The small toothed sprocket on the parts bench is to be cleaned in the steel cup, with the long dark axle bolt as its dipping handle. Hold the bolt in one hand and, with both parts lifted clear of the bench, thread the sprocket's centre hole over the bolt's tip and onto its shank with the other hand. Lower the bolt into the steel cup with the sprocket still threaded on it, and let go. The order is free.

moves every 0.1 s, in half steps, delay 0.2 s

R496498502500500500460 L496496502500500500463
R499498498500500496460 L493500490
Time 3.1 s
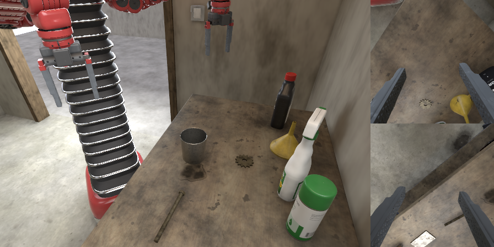C534 R425569378500600500591500542080e388504411 L528568470500600500591500542080e497504508

R506496493501502491460 L490502472497502499500e501518478
R515496485499502483472 L481508441493504499500e496526460
R526494474500504474500 L474512409487506499500
R531492470499504468500e472522475 L468516385484506498500e491534428
R533486466500506465500e466508476 L465514378481506497500
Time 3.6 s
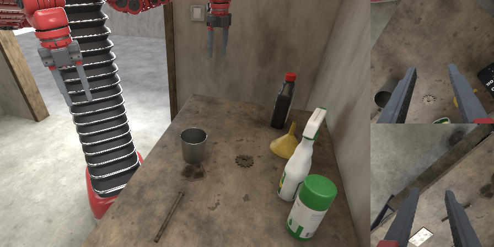C534 R427569377505600500591495541038e387505409 L527569465500600498591501541048e496507505

R531490470500506463500 L461516378481508497500
R531490471499506461500e464534476 L462516381481508495500
R532486473501506461500e464542476 L461510378478508494500e475514437
R531482471501506461500 L459508378478506494500
R529486472499506461500 L458510381476506495500
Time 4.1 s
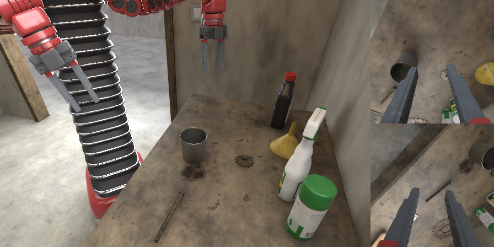C534 R436567368535594499587468537038e379512404 L518574433501599483594505534043e493512489

R529482472499506461500 L458506381475506493500
R527482477499506461500 L454506383475508491500
R526480478499506461500 L453502385475508491500
R524476479499506461500 L452500388473508492500
R524476479498506460500 L451498390472506490500
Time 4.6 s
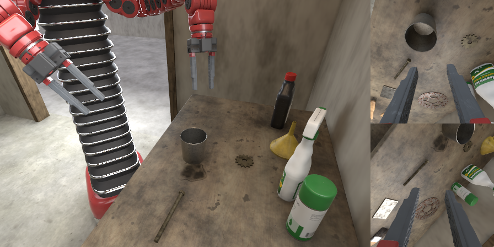C534 R444563361562579497575442533038e372523401 L508576404503594466596507527043e487516475

R523476483499506461500 L451498390472506490500
R523476483501506461500 L447498392472506490500
R521474487501506461500 L446496395469508489500
R518470486498506460500 L445492397469508487500
R518470490498506460500 L447490401469506487500
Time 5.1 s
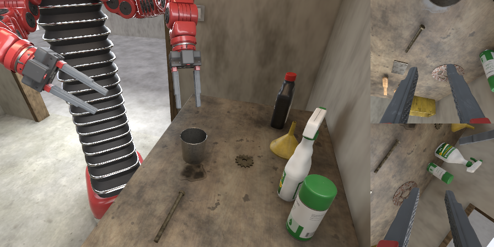C534 R450558356583556493555422530038e367535400 L496577378506584447598505520043e478520464

R516470491499506461500 L447488405469506489500
R513474495497504468500 L454490424474506489500
R507480495497504477500 L468490446479504492500
R503490501499502487500e498514501 L482492473e486538487
Le495534493
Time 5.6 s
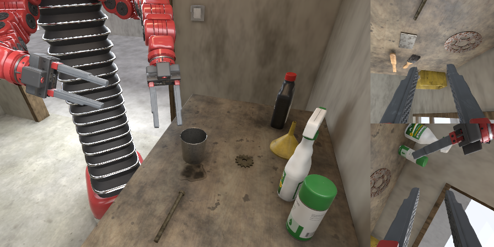C534 R454552353594531489533410529038e364547402 L485576357509571430599501514043e469524454

L501498502497500499500
R499496503 L502498504
hold
hold
hold
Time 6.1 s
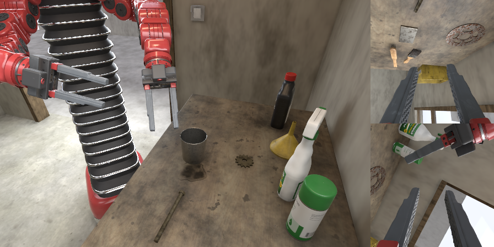C534 R454551353596526488528408529038e363549402 L483575353510567426599500513043e467528453

R498494505
L498494505
hold
hold
L499498503
hold
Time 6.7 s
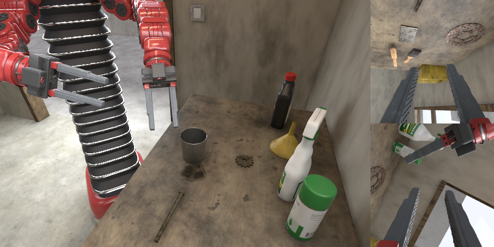C534 R454551353596526488528408529038e363549403 L483575353510567426599500513043e467528454

hold
R499502503 L497502503
R500512504e501512497 L497512503e500516496
R500524504e501526497 L499524503e502530495
R499536503e500538496 L499538503e501542493
R498546501e498544496 L499546503e501550493
R499556503e499552498 L499556503e500556496
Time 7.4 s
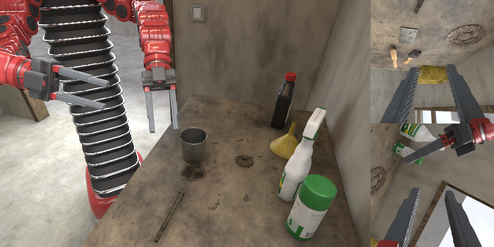C534 R454554354596526488528408529038e364552403 L483577353510567426599500513043e467531454

R497560503e500556500 L499560503e500560496
R497554503e499552498 L499554503e499556494
R499548503e500546496 L497548503e499552494
R499544503e500542496 L499544503e500548496
R499544503e500544496 L499546503e500550496
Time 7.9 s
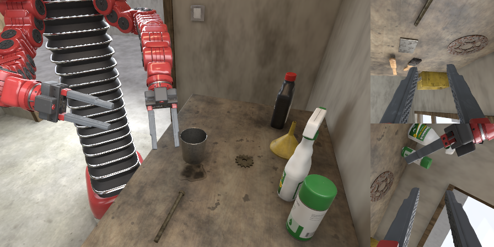C534 R454567353596526488528408529038e364565403 L483591353510567426599500513043e467543454

R499546503e501544497 L499548503e500552496
R499540503e501540497 L497542503e500546496
R499536503e501536497 L499536503e500542496
R500536504e500536496 L499534503e502540495
R500540504e498540496 L499540503e502544495
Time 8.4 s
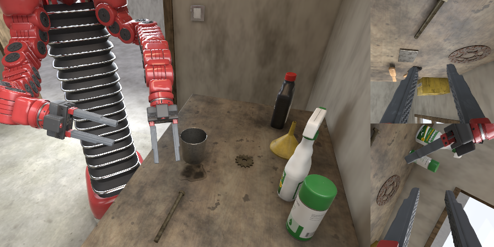C534 R454579353596526488528408529038e364576403 L483603353510567426599500513043e466555454

R499546503e498544496 L497546503e500550496
R498548501e498546496 L499548503e500554496
R498550501e501548497 L499550503e500554496
R499540503e501542497 L499542503e499546494
R499540503e501542497 L497542503e500546496
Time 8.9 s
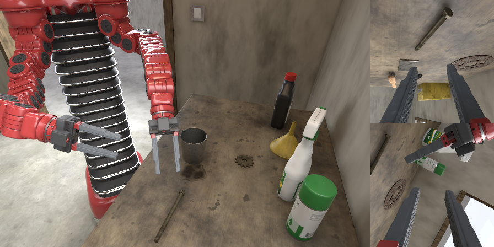C534 R454589354596526488528408529038e364587403 L483613353510567426599500513043e467566454

R499540503e498542496 L499540503e500546496
R499540503e498540496 L499540503e500548496
R499530503e500534496 L498530501e501542493
R499518503e500522496 L498518501e500528496
Re500506496
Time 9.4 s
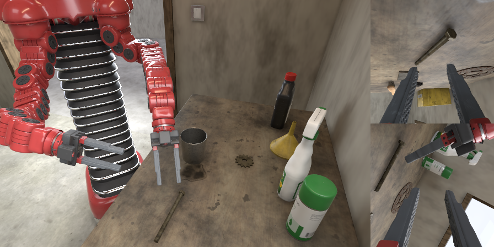C534 R454600354596526488528408529038e364598403 L483624353510567426599500513043e467577454

hold
hold
hold
L499500503
hold
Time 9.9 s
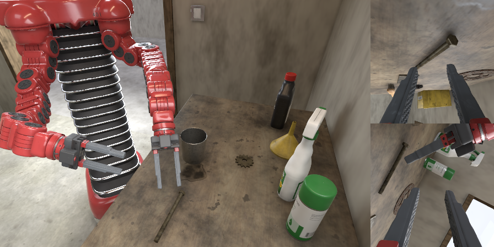C534 R454603354596526488528408529038e364601403 L483626353510567426599500513043e467579453

L499502498
L499508492
L500522478
L503534466
L504540459
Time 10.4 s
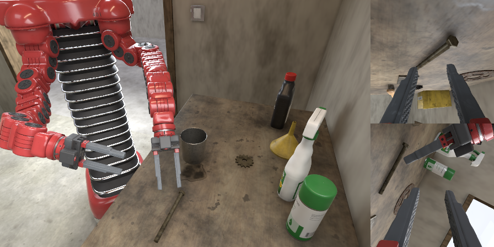C534 R454603354596526488528408529038e364601403 L483627352510567426599500513043e466580453

L504538459500498500500
L504528468
L502516480
L493504494500502500500
L483498507504506500487
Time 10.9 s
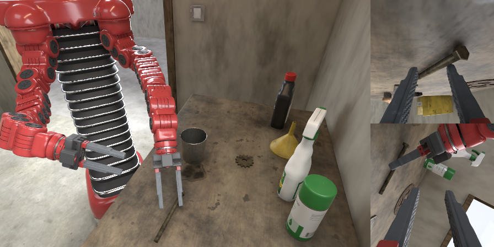C534 R454603353596526488528408529038e364601403 L484637343509567427599500513043e464585442

L468496516509510501500
R499498503 L455498521513514499500
L452500520513516501500
L461500516511514500500
L470502511507510501500
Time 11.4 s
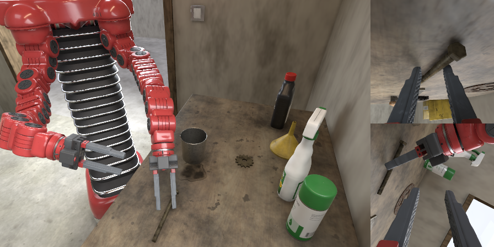C534 R454603354596526488528408529038e364601403 L479638344505571429600500507030e462585441

R499498503 L483504505
hold
hold
hold
L493500505
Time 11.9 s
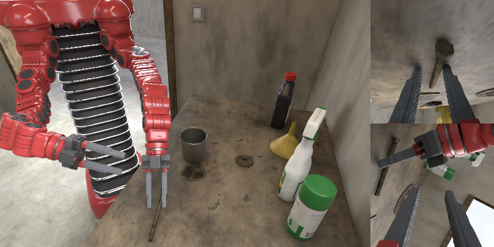C534 R454603354596526488528408529038e364601403 L474638346500574433600500501030e461585441

R499496503 L489500505
L484500504
L480502504
hold
hold
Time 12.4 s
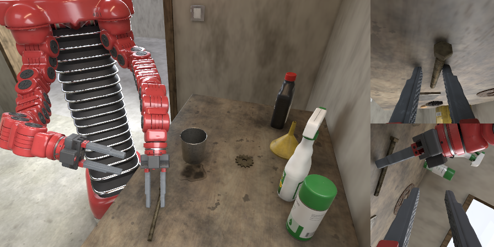C534 R454603354596526488528408529038e364601403 L472638346500574433600500501031e461585441

hold
L492502501503502501471
hold
hold
L496500502500500500500
hold
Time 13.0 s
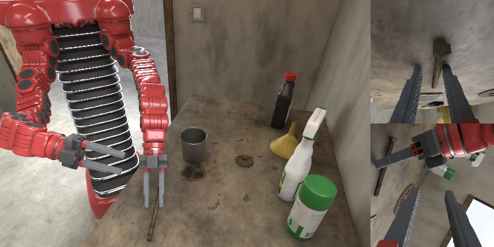C534 R454603354596526488528409529038e364601403 L471638346500575433600500500031e460584441

hold
hold
L499500503
hold
hold
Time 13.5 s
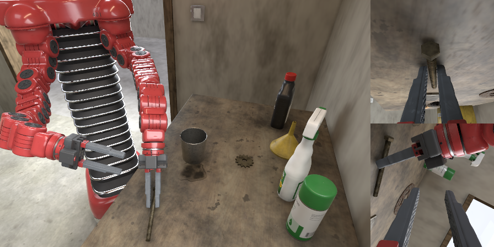C534 R454603354596526488528408529038e363601403 L471638346500575433600500500012e460584441

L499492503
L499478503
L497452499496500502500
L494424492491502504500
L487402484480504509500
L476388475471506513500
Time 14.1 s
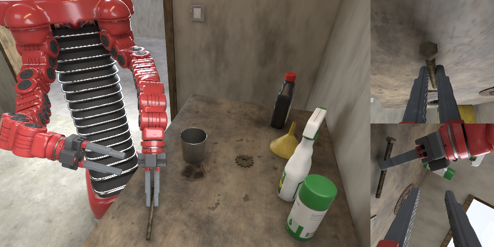C534 R454603353596526488528408529038e364601403 L471635345500574433600501500011e460583441

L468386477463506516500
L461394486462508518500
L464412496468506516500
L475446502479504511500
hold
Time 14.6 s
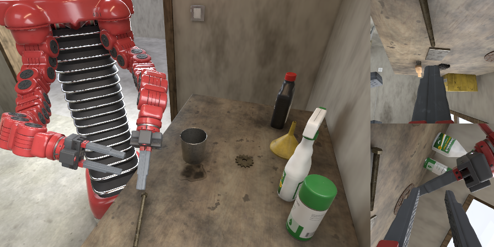C534 R454603354596526488528408529038e364601403 L466613341491560420600509496000e461585443

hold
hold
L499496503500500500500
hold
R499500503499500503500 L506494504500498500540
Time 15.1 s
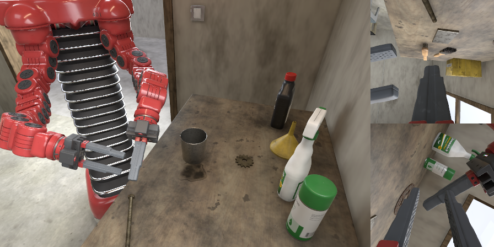C534 R454603354596526488528408529038e364601403 L462604340486549414599514492000e460588445

R501508502499502509500 L518492507502496499540
R503520501499506518500 L542484512503492497540
R503534501498508527500 L570476520505488496540
R503544501497510534500 L589472530505484496540
R502546499495512539500 L598472536507482495537
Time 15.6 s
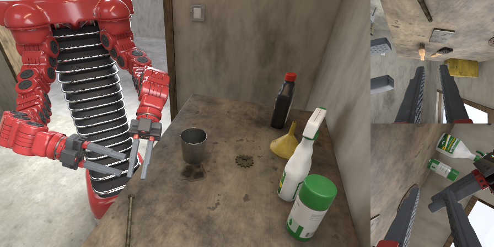C534 R454605353594531486534410529038e365600403 L466603341489550414599514495029e461587445

R503542501493512540500 L598476541507482497500
R501538502491512541500 L599482545510480498500
R500538500491512541500 L597492550512480497500
R498534501491512541500 L593500554513480499500
R496532502490512539500 L592506558513480499500
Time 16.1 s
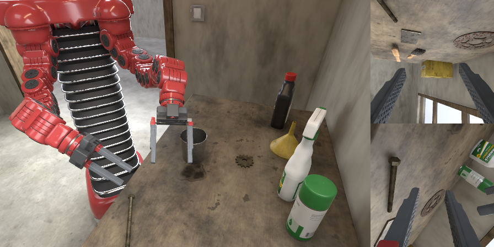C534 R455615353579556477561426528038e375597407 L489598350502555417599511510080e470581449

R497526503488512538500 L588512563515480500500
R496522506486510539500 L586520568518480501500
R494520507485510537500 L584526570518480501500
R494516507484512535500 L581532577519480503500
R494512507484512535500 L578538582520480502500
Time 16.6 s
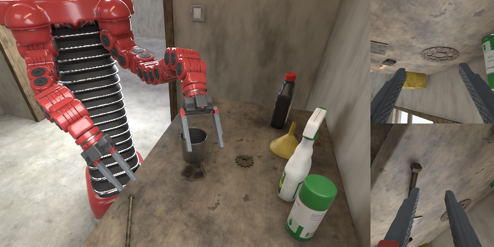C534 R454623353558574466582449527038e388593413 L509599362514563424596509525080e478578454

R493506509484512533500 L575544583520480502500
R491502510481512532500 L573552589523480503500
R491500508480512530500 L568558588524480505500
R491498510481512528500 L564558588523482503500
R491496508484510524500 L552554580521484504500
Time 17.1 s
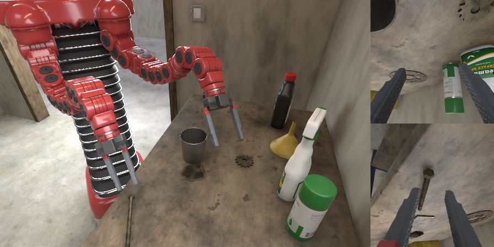C534 R453627355529582450595480523038e403591423 L530610383525576439590505543080e485580460

R492496508488508518500 L533540558516488502500
R493494505491506510500 L517522534
L506506515504498500500
hold
hold
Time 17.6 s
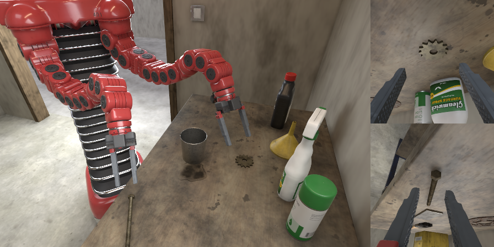C534 R452626356511579439599499517038e411591431 L541622399529584454585500553080e489583464

hold
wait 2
R497498499 L496496500
L495496498
R496498500
hold
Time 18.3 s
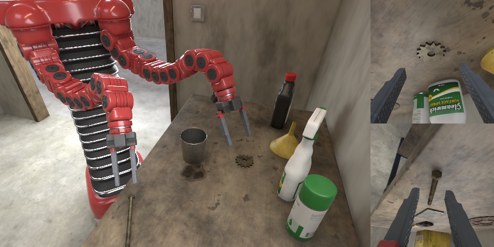C534 R452626356511578439599499516038e412591431 L542622399529584455585500553080e490582464

hold
hold
R498504496 L499504498497500497500
R500512489 L502516495491498495500
R501528478 L507536486483498490500
R504538468 L511550480476498484500
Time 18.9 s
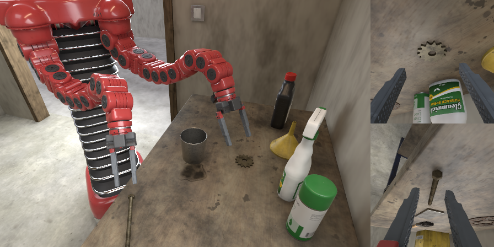C534 R451626356511578439599499516038e412591431 L542622399529584455585500553080e489582464

R504544464 L515556474478500485500
R503542466 L516550471485500489500
R500530474 L517538473491500493500
R500516485 L513526479
R498506494 L510512487
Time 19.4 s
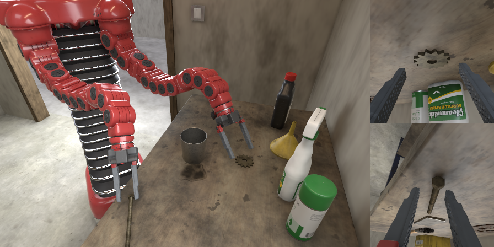C534 R453636349510579439599500516038e411590426 L545634394536574443584500554080e486599466

R497502499 L503504492
L499500498
hold
hold
R497500499500500500462 L498496501500500500460
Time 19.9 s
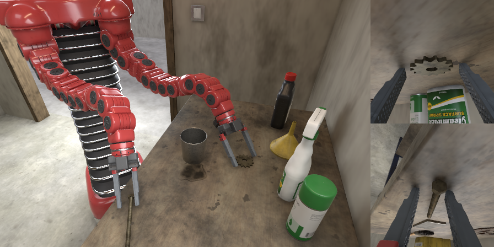C534 R453638347511578439599499516038e411590424 L547638390537572442584500554080e487600465

L498496501500500500460
L498496501500500500460
L498498501500500500460
L498498501500500500490
L498498501500500500490
R498492501 L498490501500500500490
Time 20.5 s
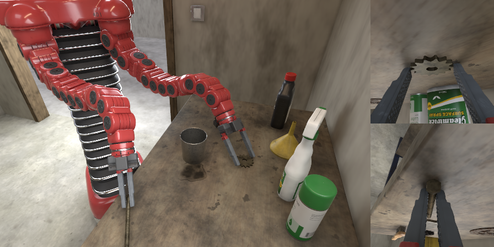C534 R453638347510578439599499516011e411590424 L547638390537572442584500554063e487600465

R498478501 L498478501
R501462502499498498500 L496458500
R503448503497496497500 L488440498500504500500
R514450503491490493500 L477430497502508504500
R529462501485482489500 L464430496501516508500
R536476504481478486500 L454432494502520510500
